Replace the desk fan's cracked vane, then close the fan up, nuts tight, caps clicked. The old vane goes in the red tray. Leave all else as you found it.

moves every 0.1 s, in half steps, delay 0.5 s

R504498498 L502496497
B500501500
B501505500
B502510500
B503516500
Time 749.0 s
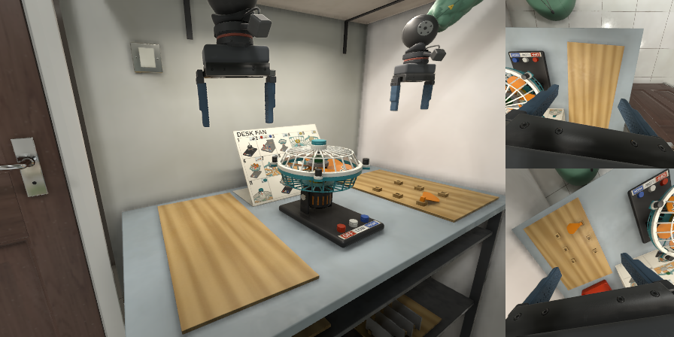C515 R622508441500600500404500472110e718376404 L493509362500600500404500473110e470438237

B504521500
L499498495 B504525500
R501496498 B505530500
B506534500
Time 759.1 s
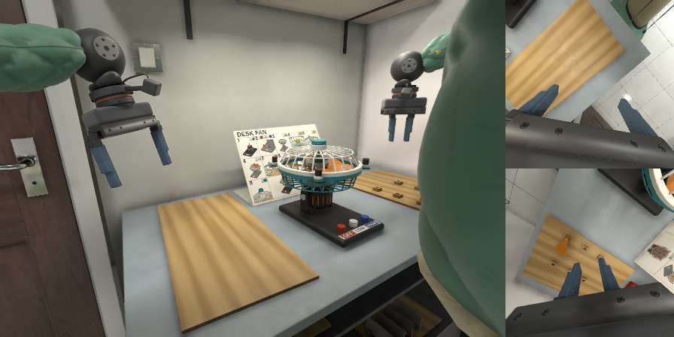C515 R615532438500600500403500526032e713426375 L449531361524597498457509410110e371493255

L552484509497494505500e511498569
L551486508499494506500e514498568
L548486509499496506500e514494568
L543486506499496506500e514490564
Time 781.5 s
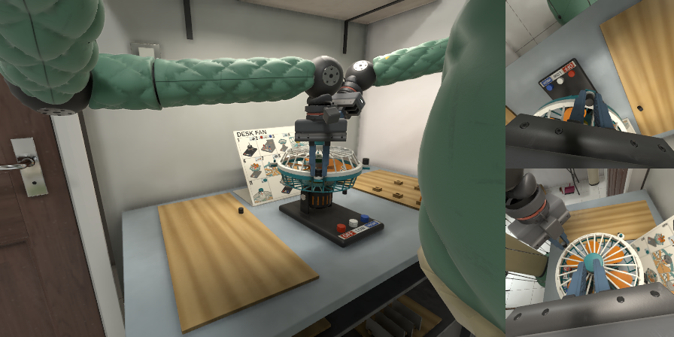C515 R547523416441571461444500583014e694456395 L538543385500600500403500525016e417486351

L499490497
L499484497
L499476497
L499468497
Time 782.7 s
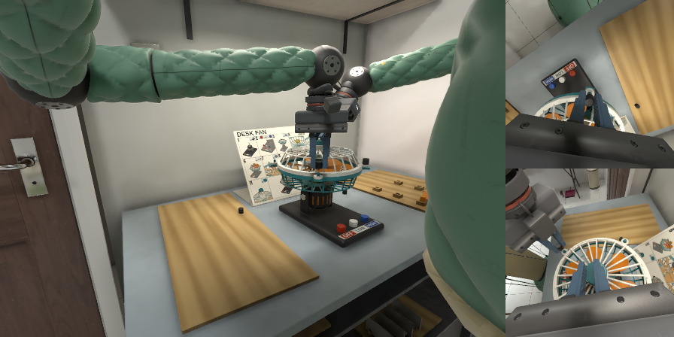C515 R544525414439569460445499583014e693459395 L538537385500600500403500525016e417484352

R505488491 L501490454500494500500e495494497
R516470488501504491517 L503514426500486500500
R541468484502516473500 L506550409500480500500
R567480481502530453500 L505578411500476500500
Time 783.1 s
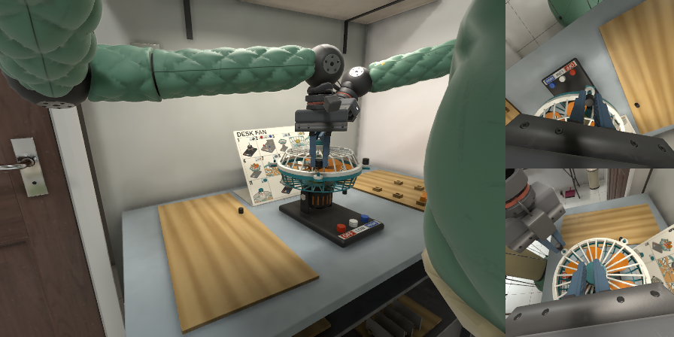C515 R544525414439569460445499583014e693458396 L538537385500600500403500525016e417484352

R575500481502544441500 L503602423500474500500
R575516486506552434500e489418498 L502612441500474500500
R577530491510558434500e476422505 L501620459500474500500
R574536492515560437500 L500618472500476500500
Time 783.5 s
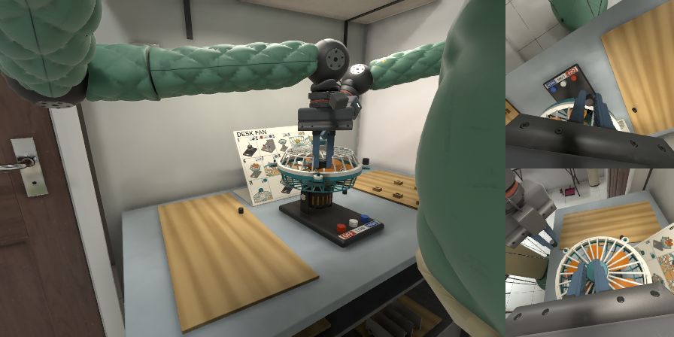C515 R547522414442572462447503585018e696451393 L539538375500600500402500518016e415487350

R569542492519556446500 L500598484500482500500e504558472
R561544491520548456500e471492518 L501574491502488501500e504540481
R539540492512528475500e486528517 L500548496503494499500e503524488
R517534494503510490500e492536514 L500530496
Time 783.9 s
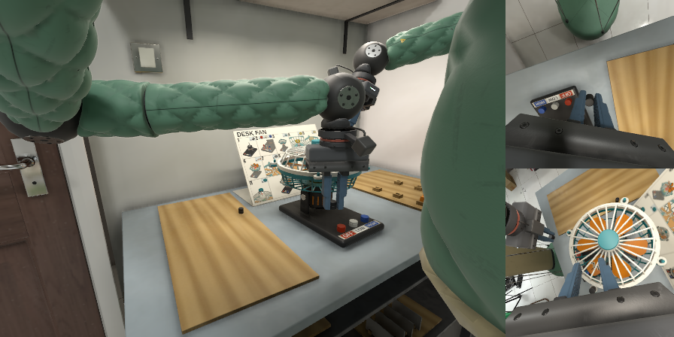C515 R563523410468592480482515597031e697434391 L540560360500600500400500499016e415504343

R506522497502502497500 L498520499500498500500
R499506497 L498514499
L499508497
hold
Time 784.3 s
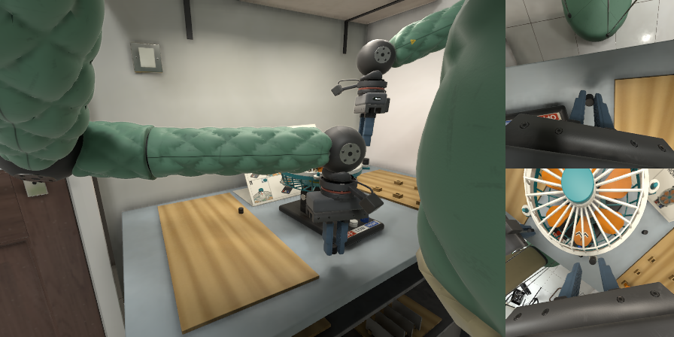C515 R576531409496600498521503598031e694429392 L540578358500600500401500488016e416513339

hold
hold
hold
hold
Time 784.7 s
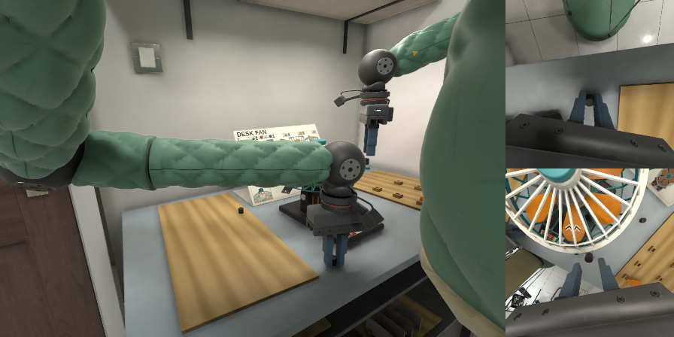C515 R578536409500600500525500597031e694433393 L540584358500600500401500486016e417515337

hold
L499500497500500500516
hold
hold
hold
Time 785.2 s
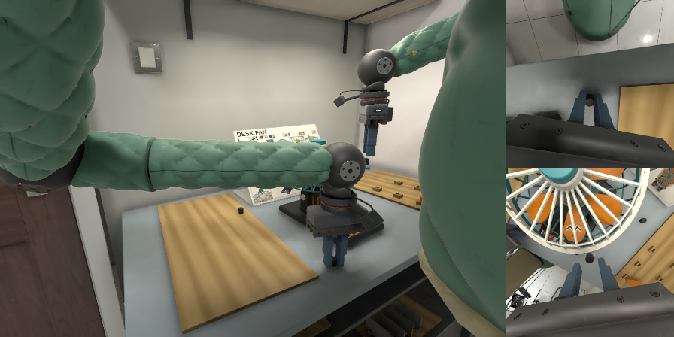C515 R578536409500600500525500597031e694433393 L540584358500600500401500486016e417515338

R499500497 L499490497
R498508499 L499476497
R498516499 L498454499502506497500
R498522499 L500430500505514491500
R498520499 L502406508511526485500e469444505
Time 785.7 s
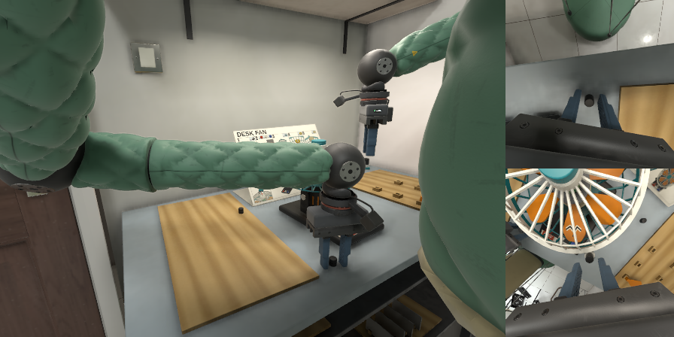C515 R578536409500600500525500597031e694433393 L540585358500600500401500486032e417516338

R497516498 L503384518517542478500e456426500
R498512496500500500469 L503372532522554474483e446418490
L502374545527558474500e446424481
R499498497 L502380565532558472500e448426475
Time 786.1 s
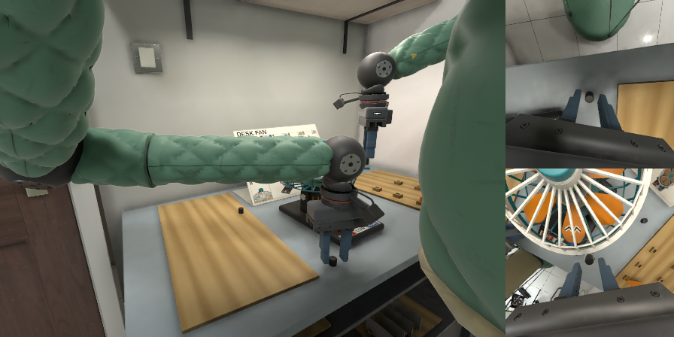C515 R578538409500600500525500597031e693434394 L540580358501600500401501488032e416513338

L498390584536556474500e451432472
L493408600538554478500
L492422613542552478500
L493436621546550480500
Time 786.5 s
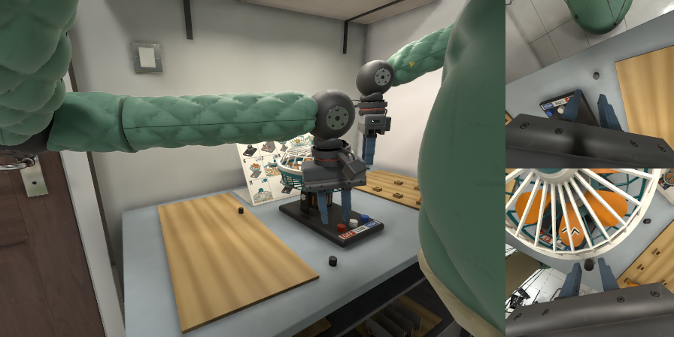C515 R578542409500600500525500597031e692436395 L541554363520597511404517523030e405495337

L492446622548546481500e486488488
L496456611541536484500e499492502
L503468594528524491500
L520490565515510497500
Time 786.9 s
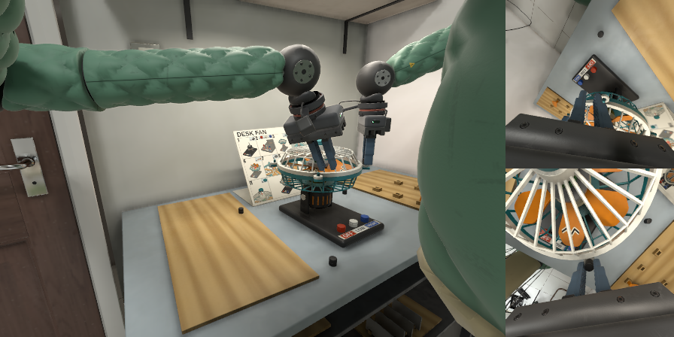C515 R578542409500600500525500597015e692436395 L540534379540589521423521560015e398485332

L541508542
L545518526501500498500
L538520517
L524520507
